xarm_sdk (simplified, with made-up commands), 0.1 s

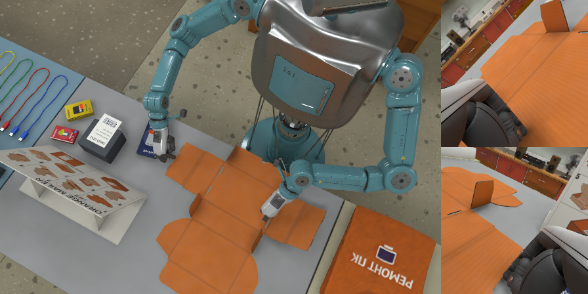R 472 -280 852, -7 34 -94, 98 22 0, 0, tips 21 44 80, 17 46 124, 6 43 74. L 461 111 854, 2 -3 -100, -99 13 -2, 0, tips 21 -43 80, 18 -41 122, 6 -44 75. Base. Camera 800 155 2170, -32 -22 -92, -54 84 -1
right.set_servo_cartesian([472.2, -279.9, 852.3, 180.0, -20.3, 102.5])
right.set_gripper_position(0)
right.move_thumb(20.9, 44.4, 80.1)
right.move_index(17.4, 46.3, 124.0)
right.move_middle(5.8, 43.1, 74.2)
left.set_servo_cartesian([460.9, 110.6, 854.1, -178.9, -1.6, -97.3])
left.set_gripper_position(0)
left.move_thumb(20.9, -43.3, 80.4)
left.move_index(18.3, -41.4, 122.2)
left.move_middle(5.9, -43.8, 74.6)
base.move(0.0, 0.0, 0.0)

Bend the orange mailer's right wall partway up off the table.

right.set_servo_cartesian([471.3, -269.7, 849.4, 180.2, -29.9, 102.4])
right.move_thumb(20.9, 44.5, 80.0)
right.move_index(17.2, 47.4, 124.4)
right.move_middle(5.7, 43.1, 74.1)
left.set_servo_cartesian([456.2, 108.8, 839.9, -179.9, -1.6, -97.4])
left.move_thumb(21.8, -44.7, 80.4)
left.move_index(16.8, -49.7, 125.2)
left.move_middle(5.8, -43.1, 73.9)
base.move(0.0, -0.3, 0.0)
